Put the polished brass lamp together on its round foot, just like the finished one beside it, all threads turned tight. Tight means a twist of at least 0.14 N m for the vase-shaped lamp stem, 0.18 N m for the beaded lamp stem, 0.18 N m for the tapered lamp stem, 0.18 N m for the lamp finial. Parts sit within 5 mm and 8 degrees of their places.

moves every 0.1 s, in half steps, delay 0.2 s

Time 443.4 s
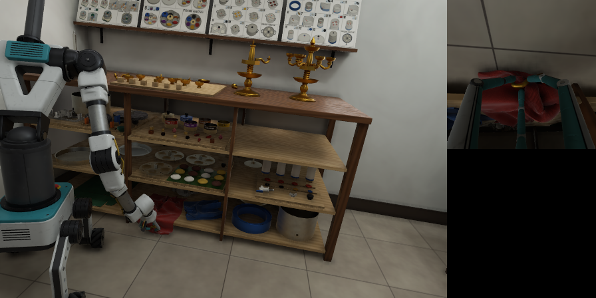C519 R421744588502584554417472547026t500481699i517510699m483510699e394610503

R500498500t500505500i496497500m504498500
R501498503t500505500i501500500
Rt500505500m500501500
Rt500505500
Rt500505500
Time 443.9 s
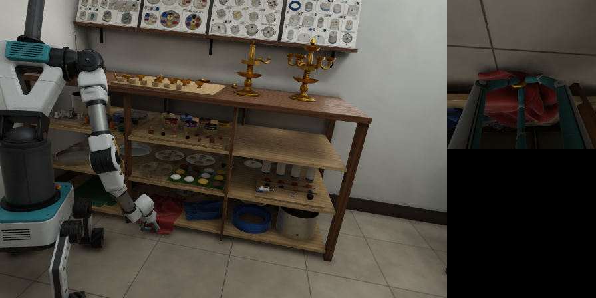C519 R421744589503584554417471548018t500488699i516509699m485508700e394610504

R500496500t500502499i496498499m504498499
Rt500508497i487493496m514492496
Rt500510496i485492495m516491495
Rt500510496i486493495m516491494
Rt500511496i487495496m519489493
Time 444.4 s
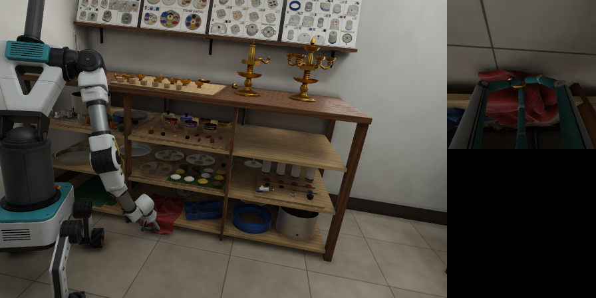C519 R422744589503584554417472548008t500494698i508502696m486509700e394610504

hold
hold
hold
R498496499
R498494499
R500490500498500499500
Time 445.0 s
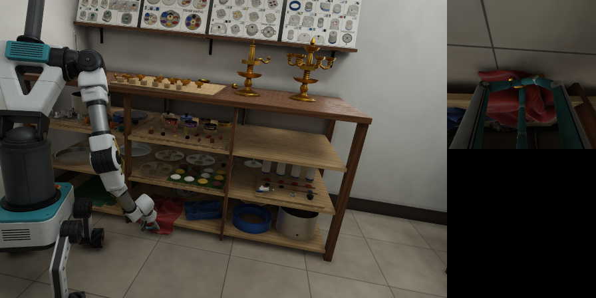C519 R422744589503584554417472548006t500495698i506501696m486510700e394610504

R500486500496500500500
R501482498493498500500
R500480493487498501500
R499480487480500501500
R495482482473500502500t500512496i488497496m518485492
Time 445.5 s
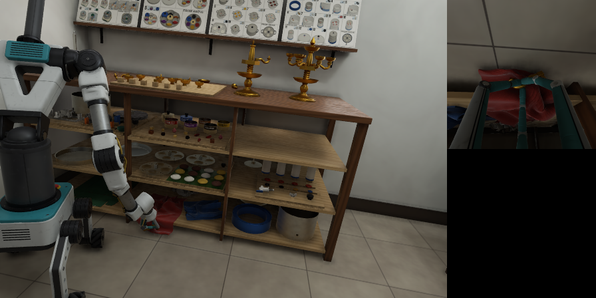C519 R421742588503586552417473549006t500495698i507500697m488511699e402606502

R493488470466500502500t500514495i486496494m519484491
R496494457460500503500t500513495i485492494m514489494
R501498451458500502500t500497502i503503503m495500503
R506500461468500501500t500500502i501501503m498499503
Ri499501502m499498502
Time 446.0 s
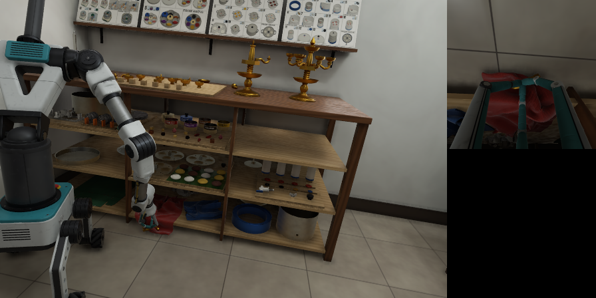C519 R420741582501595532417483554000t500497697i506502697m497505697e433591520

Rt500503500i496498500m503497500
Ri495498500m504496500
R500496500500500500500t500498500i499499500m500499500
R499478497506500499500t500493499i504502499m495502499
R499452494513502499500t500488499i509505499m490505499
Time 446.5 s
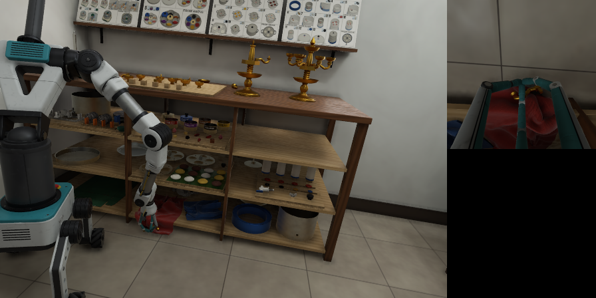C519 R420741578501598521417489555000t500495700i506504700m495504700e438588527

R498432506521502497500t500484500i513508500m486508500
R499426523528502497500t500485500i513508500m486507500
R500434548533502497500m491505500
R504448564535502497500m496502500
R506464568530502498500
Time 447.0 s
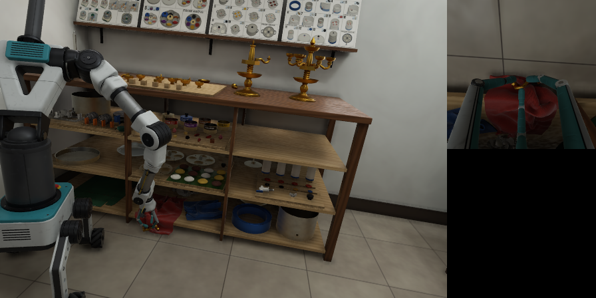C519 R420730581503594533418483554035t500476699i520512699m479512699e437584512

R507474559523502498500
R504482543516502498500
R499490523
hold
hold
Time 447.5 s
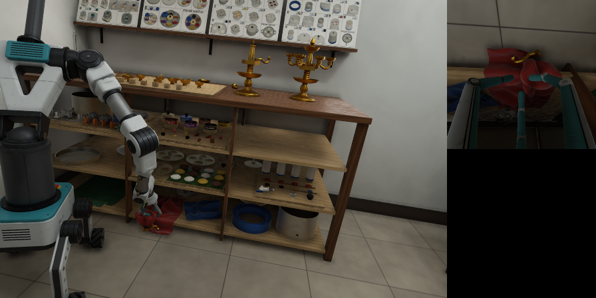C519 R422723594505587550418475552040t500473699i523513699m477513700e428589504

hold
R493510507
R488522516503500499500
R480534523
R479538525506500499500
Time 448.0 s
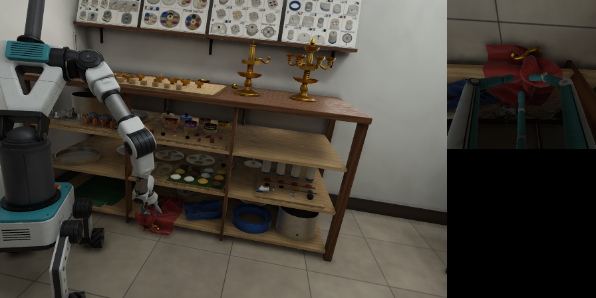C519 R421725596505586550418475552040t500473699i523513699m477513700e425591504

R484538521
R488534511504500500500
R494520506
R497508501
hold
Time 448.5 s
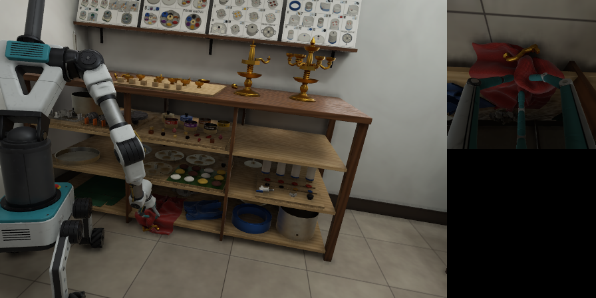C519 R418733600505585553418473551040t500473699i523513699m477513700e413601505

hold
hold
hold
hold
R501498498
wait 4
R499498497t500502500i498499500m503499500
Rt500504500i496498500m505497500
R498500496t500504500
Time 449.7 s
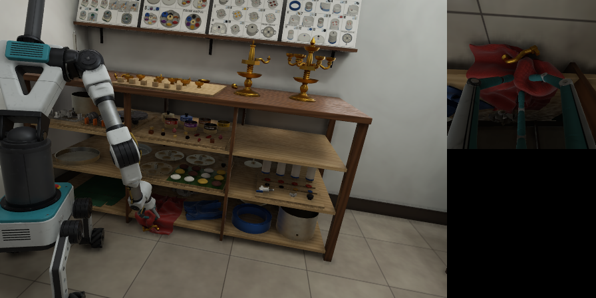C519 R418733600505585553418473551039t500474699i522513699m478513700e412602504

R499500497t500504500i496498500m504497500
R499500497t500504500i496498500m504497500
R499498497t500504500i497498500m504498500
R499498497t500504500i497498500m505498500
R499498497t500504500i497498500m505498500
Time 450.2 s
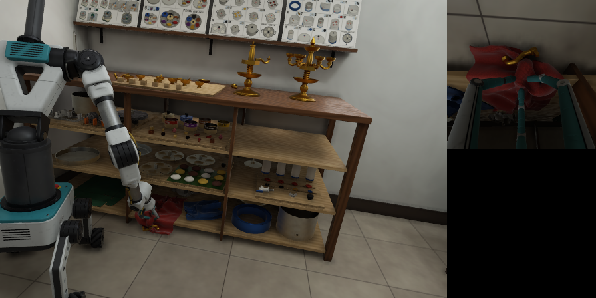C519 R418734599505585553418473551026t500480699i517510699m484509700e411602504

R499500497t500504500i497498500m504497500
R499500497t500504500i497498500m504497500
R499500497t500504500i497498500m505497500
R499498497t500505500i497498500m505497500
R499500497t500505500i496498500m505497499
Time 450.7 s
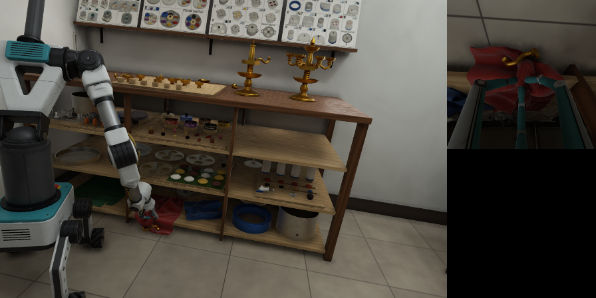C519 R418734599505585553418473551014t500486699i512507699m490506700e410602503

R499500497t500505500i496498500m505497499
R499500497t500505500i496498500m505497499
Rt500506500i496497500
Rt500507499i495497499m506497499
Rt500502499i494496499m506496499
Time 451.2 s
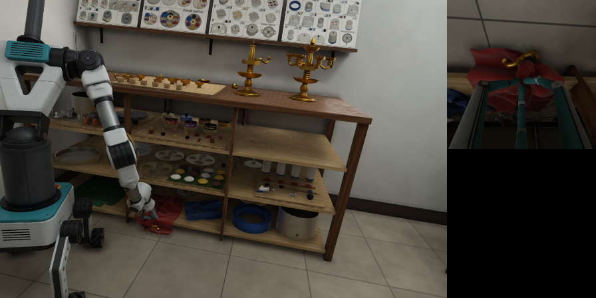C519 R418734598505585553418473551006t500490700i510506700m494504700e409603503

R500498500i494496499m502498499
Ri494496499
Rt500508497i492496496m508495496
Rt500514495i486492493m515491493
Rt500518493i481489490m521488490
Ri481489491
Rt500516494
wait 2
R499484494503500499500
R496470488507500500500
R496458481513500499500
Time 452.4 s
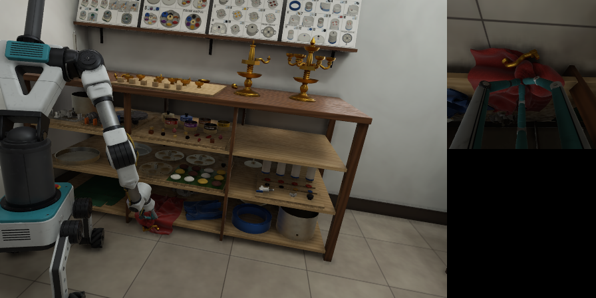C519 R418734598505585553418473551002t500493699i508505700m495504700e409603502

R496454481516500498500
R499452480518500497500
R501450484518500497500
R500450481518500497500
R500450486518500497500
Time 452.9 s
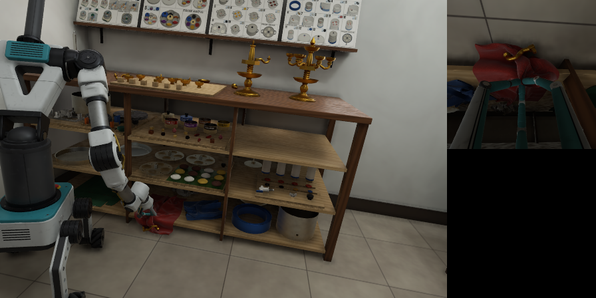C519 R417724594506578562418469548002t500493699i508504700m495504700e394602490

R500452486516500498500
R500456488514500497500
R501468491
hold
hold
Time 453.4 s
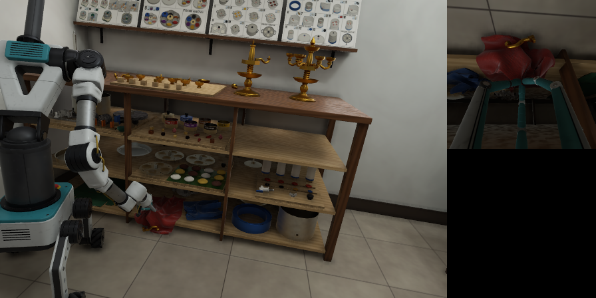C519 R417714592507572569417465544002t500493699i508504700m495504700e380601484

R499496502502500501500
hold
R500498500
hold
hold
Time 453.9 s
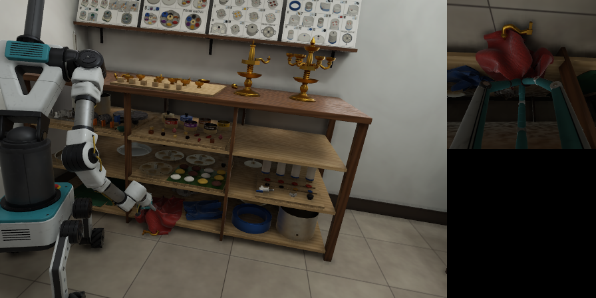C519 R417714592507571570417465544002t500493699i508504700m495504700e380601484

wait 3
R503500521506502499500
R507502545511504498500
R511506569518506497500
R512508577524506496500
R511508579527506496500
R511508579529506495500
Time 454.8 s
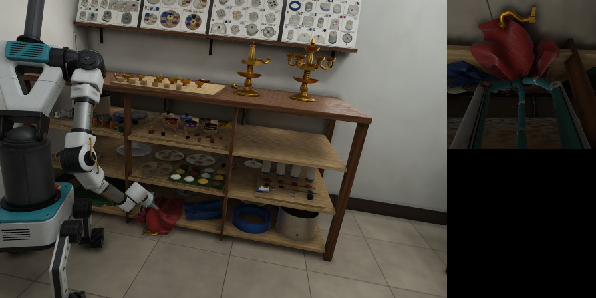C519 R420715604510562577418461542002t500493699i508504700m495504700e372609493

R512508577529508495500
R515508576529508495500
R519508578529506495500
R519506581527506496500
R520506584518504497500
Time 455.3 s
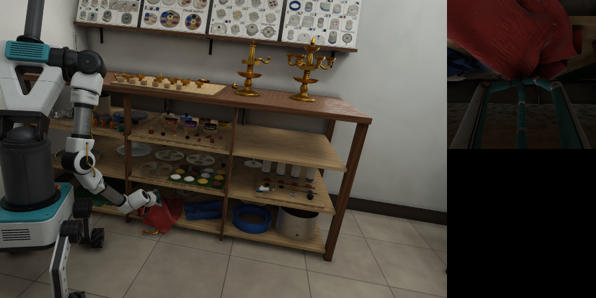C519 R423716622516543589418455536002t500494699i508504700m495504700e363619515

R519504586513504499500
R521504585
R520502584
R520502577
R516502565
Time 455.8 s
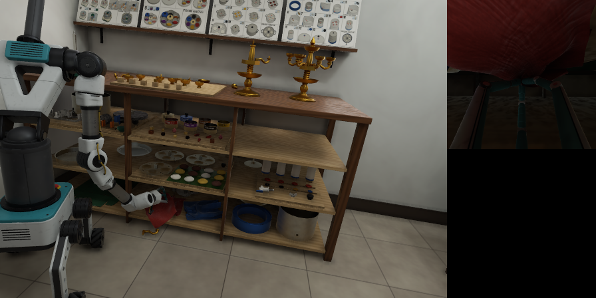C519 R428717641518536592418453534002t500494699i508504700m495504700e369623535

R511500543
hold
hold
hold
hold
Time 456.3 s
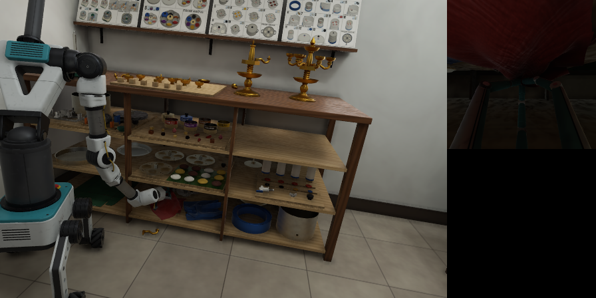C519 R430718648518536592418454534002t500494699i508504700m495504700e372623543

hold
Ri482490492m519488491
Rt500507496i489494494m511492494
Rt500493499i502502498m496501498
Rt500484500i512507499m486507499
Rt500483501i513508500m484509500
Ri512507501
Rt500497501i504502501m495503501
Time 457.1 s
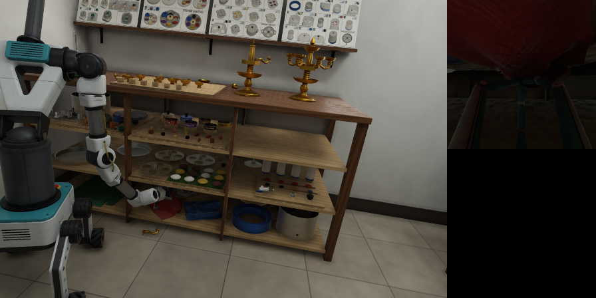C519 R430718648518536592418454534019t500483699i514508698m488507698e372623543

hold
Rt500501500
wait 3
R499496497
R497494479e491500492
R493490455
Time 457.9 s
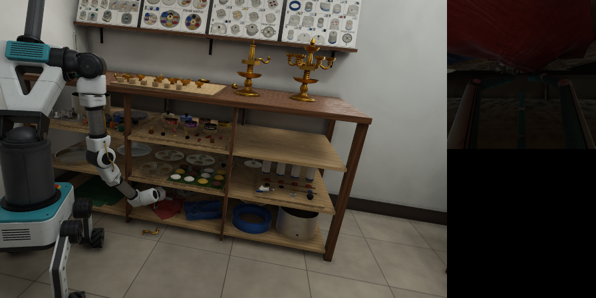C519 R430718648518536592418454534035t500476699i521512700m479512700e372623543

R488488426
R487484409
R485486398
R485484398500500500500
R486486400490498501500
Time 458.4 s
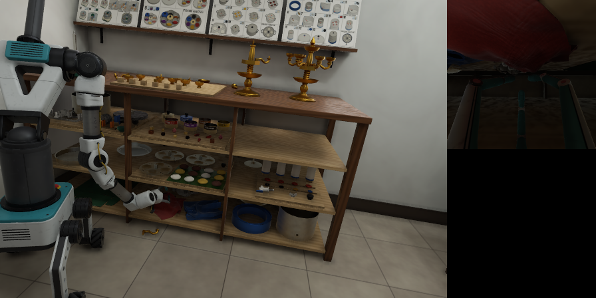C519 R427716631518537591418454535035t500476699i521512700m479512700e366622530

R487488406480498501500
R488488419470498502500
R490490430466498504500
R491490440466496504500
R493492444466496504500
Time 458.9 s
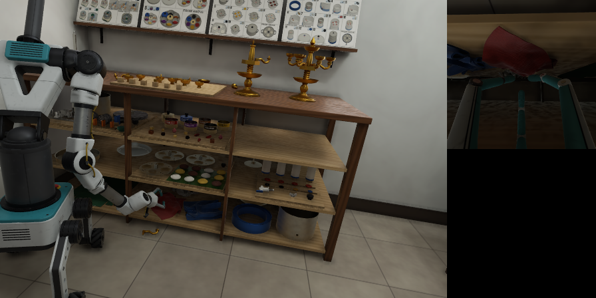C519 R425715611516554583419459542035t500476699i521512700m479512700e364616508

R493492448466496504500
R492494450466496504500
R490494453466496504500
R489496455468496506500
R486500451467496507500
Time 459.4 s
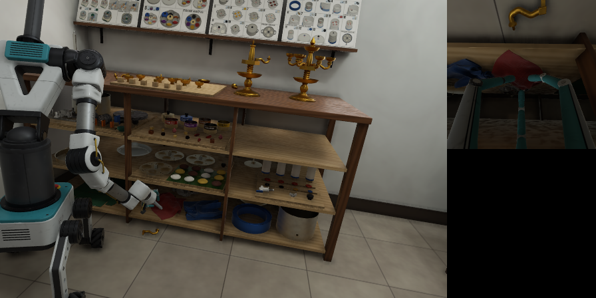C519 R422715600512574567419468549035t500476699i521512700m479512700e386604489

R485504445465496506500
R485508438462494507500
R483512434462494507500
R484512435468496506500
R485512443473496504500
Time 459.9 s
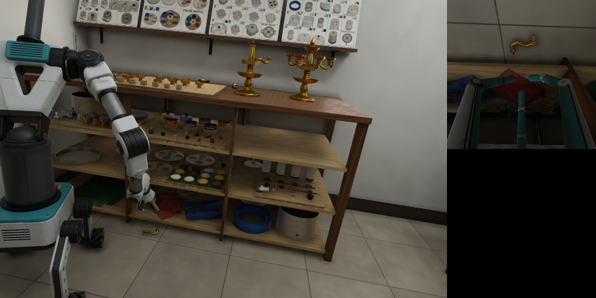C519 R419717588506587548419476554035t500476699i521512700m479512700e429583498

R489506462
R494502484492498502500
hold
hold
hold
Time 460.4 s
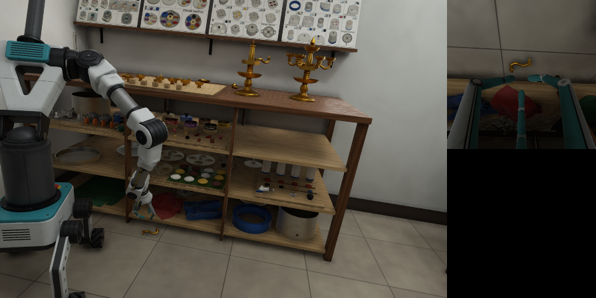C519 R417720579504593537419481555035t500476699i521512700m479512700e438579505

hold
hold
R502510501495472490500t500501500i498499500m502499500
R503520502491444480500t500504499i494497498m506497498
R507526504488422474500t500501500i499499500m501499500
R506524502487416472500
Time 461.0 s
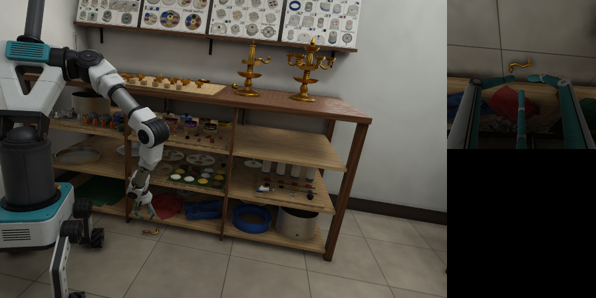C519 R417722580503594535408489538028t500479699i517510699m482510699e440578511

R506520502487414475500
R506520502487414475500i501501500
R506518502486414477500
R505518503488414478500
R507518504489414481500
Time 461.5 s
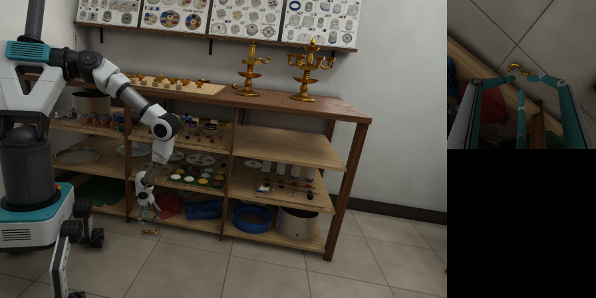C519 R417728580501596527404508474032t500478699i519511699m481511700e447577531

R505518503489412481500
R504520505489412484500
R503522507489412484500
R505528508490418486500
R502534511490426489500
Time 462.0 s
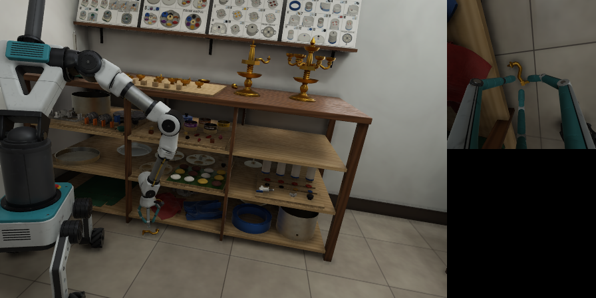C519 R418732580499598520437515424032t500478699i520511699m481511700e448577547

R504538512494450494500
R501538513
R500526507
R500512504
hold
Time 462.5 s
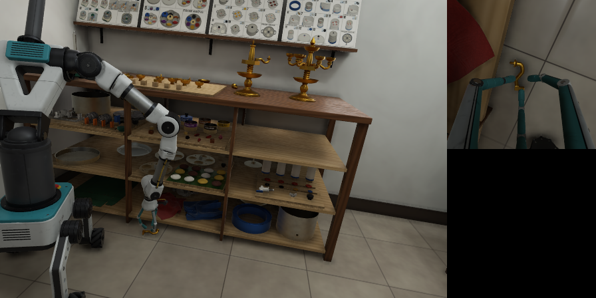C519 R419741582497599515468513406032t500478699i520511699m481511700e444583554

hold
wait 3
R501514503499500497500
R498530506
R497540508
R497536508498500499500
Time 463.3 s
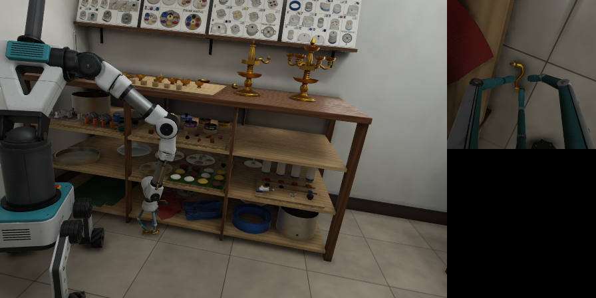C519 R419743583498599515468513406032t500478699i520511699m481511700e442585554

R500522504
R499510502
hold
hold
hold
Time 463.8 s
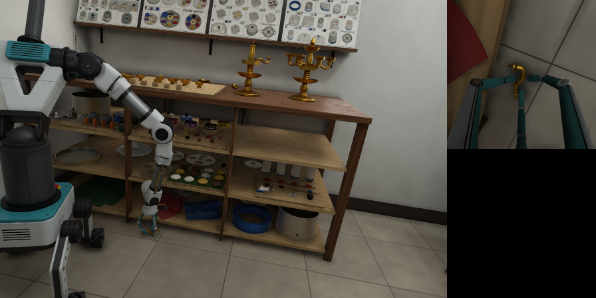C519 R419749584498599514468513406032t500478699i520511699m481511700e438590554

hold
R500500500
R500504500
R500506500501502498500
R500506500
R499496502500500500500
hold
